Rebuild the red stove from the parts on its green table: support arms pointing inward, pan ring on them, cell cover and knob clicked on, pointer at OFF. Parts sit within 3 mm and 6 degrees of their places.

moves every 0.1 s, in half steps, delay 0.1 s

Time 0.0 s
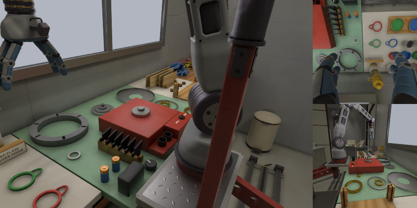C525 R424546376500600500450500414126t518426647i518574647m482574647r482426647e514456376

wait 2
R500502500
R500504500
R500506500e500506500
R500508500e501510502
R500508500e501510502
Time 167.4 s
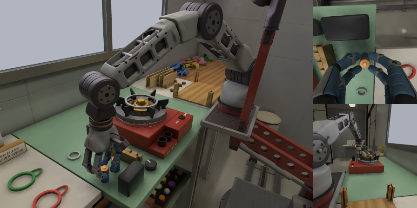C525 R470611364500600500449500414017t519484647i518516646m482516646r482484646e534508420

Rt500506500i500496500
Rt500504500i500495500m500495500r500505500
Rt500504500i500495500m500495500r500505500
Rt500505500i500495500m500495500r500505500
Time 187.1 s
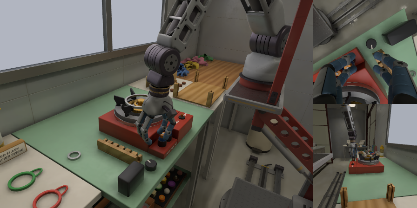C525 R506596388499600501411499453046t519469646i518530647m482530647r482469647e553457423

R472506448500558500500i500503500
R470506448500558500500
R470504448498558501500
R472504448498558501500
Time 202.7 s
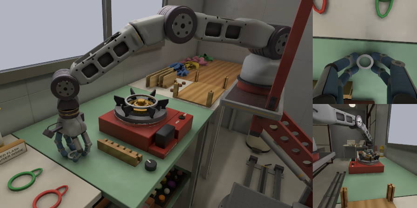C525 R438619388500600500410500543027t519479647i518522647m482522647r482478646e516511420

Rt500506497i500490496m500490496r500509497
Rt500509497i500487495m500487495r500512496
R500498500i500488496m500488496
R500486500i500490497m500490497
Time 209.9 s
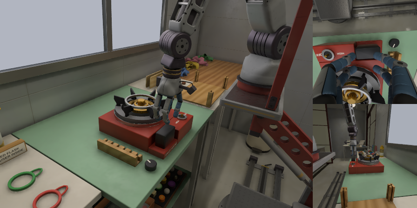C525 R514588405500600502446501416041t518472647i518528646m482528646r482472647e553442427

R447516418
R450532423498502501500
R456548427498504501500
R465562444
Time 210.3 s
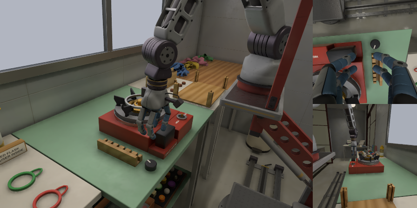C525 R503594388500600501444501417041t518472647i518528646m482528646r482472647e547453417

R478572467498502501500
R489558484498502501500
R496528495
hold
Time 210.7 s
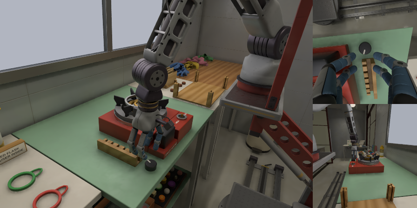C525 R500606383500600500443500418041t518472647i518528646m482528646r482472647e541463411

hold
hold
hold
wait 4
R512514490
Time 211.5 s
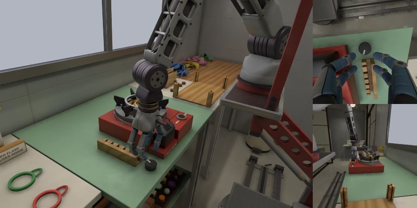C525 R500606383500600500443500418041t518472647i518528646m482528646r482472647e541462411

R524530481
R524538481
R516538489
R507534496
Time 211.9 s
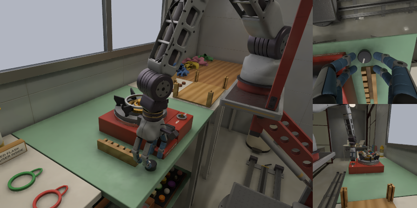C525 R504612380500600500443500418041t518472647i518528646m482528646r482472647e541466408

R502526499
R500514500
hold
hold
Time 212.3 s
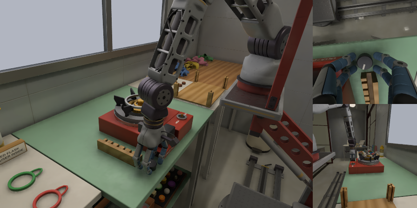C525 R504616380500600500443500418041t518472647i518528646m482528646r482472647e539470406

hold
R496476501
R492452507
R481448514
R473460520
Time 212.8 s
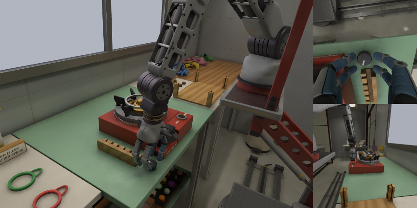C525 R503610381500600500443500418041t518472647i518528646m482528646r482472647e541464409

R480476516
hold
hold
hold
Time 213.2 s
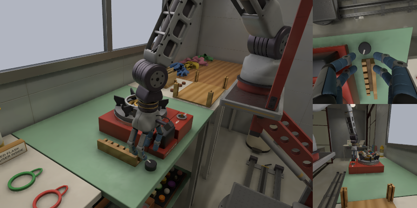C525 R500606383500600500443500418041t518472647i518528646m482528646r482472647e541462411

hold
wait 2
R512514490
R524530483
R524538483
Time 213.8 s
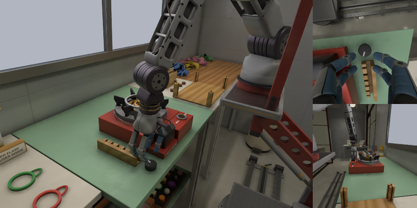C525 R502609381500600500443500418041t518472647i518528646m482528646r482472647e541464409

R516538489
R507534494
R503526497
R500514500
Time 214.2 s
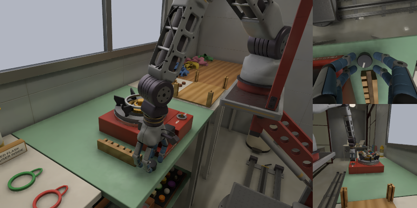C525 R504616380500600500443500418041t518472647i518528646m482528646r482472647e539469406

hold
hold
hold
R499476502
R493452506
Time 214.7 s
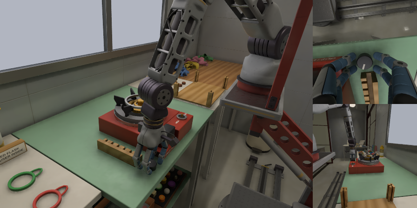C525 R504616380500600500443500418041t518472647i518528646m482528646r482472647e540468406

R481446514
R473460520
R480478516
hold
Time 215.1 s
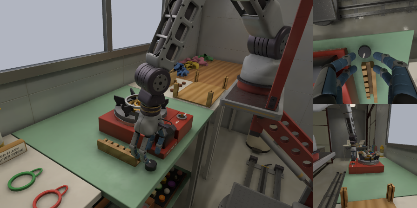C525 R501607383500600500443500418041t518472647i518528646m482528646r482472647e541463411

R498498501
hold
R500500500
hold
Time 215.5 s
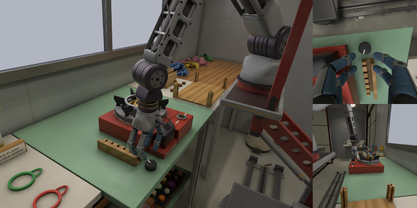C525 R500606383500600500443500418041t518472647i518528646m482528646r482472647e541462411

hold
R514514490
R524530481
R522538481
R516538489
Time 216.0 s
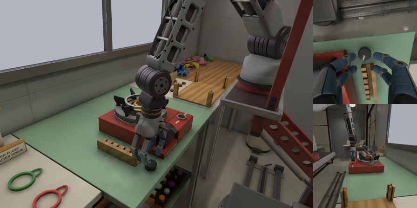C525 R503611380500600500443500418041t518472647i518528646m482528646r482472647e541466408

R509534495
R503526497
R500514500
hold
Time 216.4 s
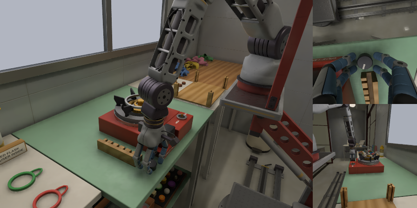C525 R504616380500600500443500418041t518472647i518528646m482528646r482472647e539469406

R500500500
hold
R498496501
R497476503
R492454507
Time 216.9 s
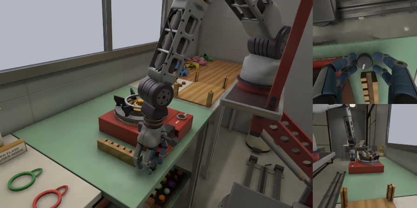C525 R504614380500600500443500418041t518472647i518528646m482528646r482472647e540468407

R481448514
R473458520
R480476516
hold
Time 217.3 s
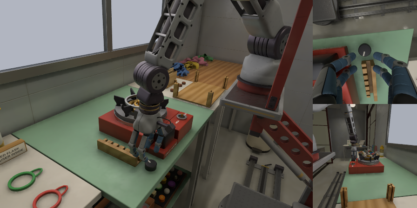C525 R500606383500600500443500418041t518472647i518528646m482528646r482472647e541463411

hold
hold
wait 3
R514514490
R526530482
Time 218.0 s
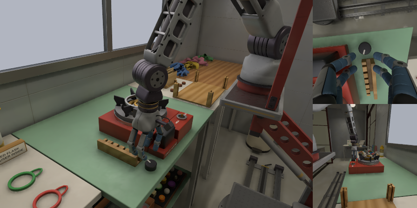C525 R500606383500600500443500418041t518472647i518528646m482528646r482472647e541462411

R524538483
R516538489
R507534494
R501526498
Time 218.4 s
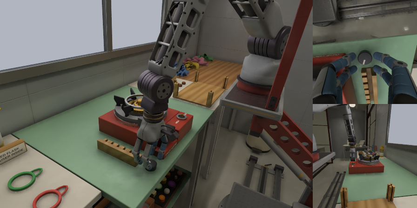C525 R504614380500600500443500418041t518472647i518528646m482528646r482472647e540468406

R500514500
R500504500
hold
hold
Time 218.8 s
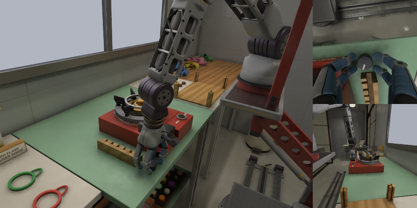C525 R504617380500600500443500418041t518472647i518528646m482528646r482472647e539470406

R497474503
R492452507
R481448514
R473460520
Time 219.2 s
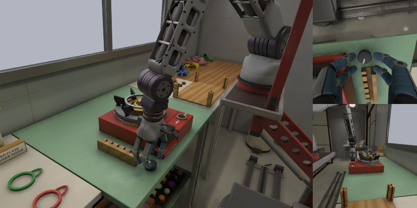C525 R503610381500600500443500418041t518472647i518528646m482528646r482472647e541466408

R480476516
hold
hold
R500500500
hold
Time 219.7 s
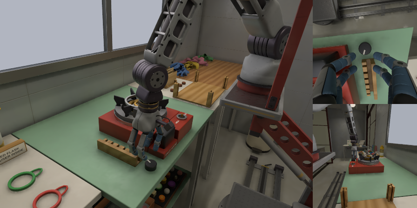C525 R500606383500600500443500418041t518472647i518528646m482528646r482472647e541462411

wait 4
R512514490
R524530481
R524538481
R516538489
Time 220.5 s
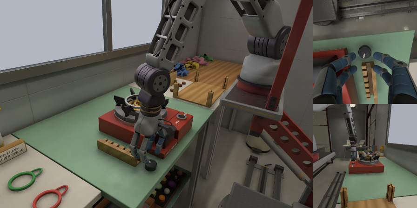C525 R503610381500600500443500418041t518472647i518528646m482528646r482472647e541466408

R507534496
R501526498
R499514498
R500504500
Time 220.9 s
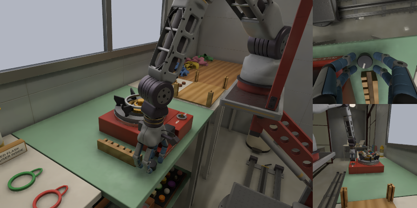C525 R504616380500600500443500418041t518472647i518528646m482528646r482472647e539470406

hold
hold
R497474503
R492452507
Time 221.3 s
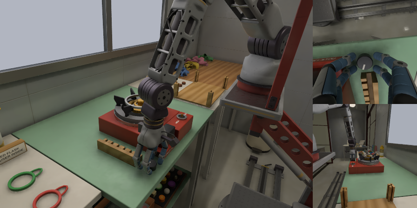C525 R504616380500600500443500418041t518472647i518528646m482528646r482472647e540468406

R481448514
R473460520
R480476516
hold
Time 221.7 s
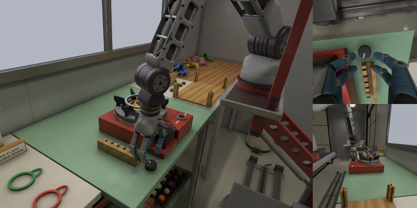C525 R500607383500600500443500418041t518472647i518528646m482528646r482472647e541463411

hold
R500500500
hold
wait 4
R512514490
